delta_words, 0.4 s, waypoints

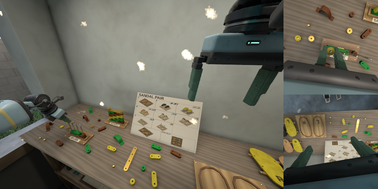R 178 97 191, 0 100 0, -99 0 16, 110. L -494 425 492, 14 92 37, 94 0 -35, 21. Base. Camera 548, 0 43 90, 100 0 0

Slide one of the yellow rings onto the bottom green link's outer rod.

R right 0 L down 33 close 20 B500500500
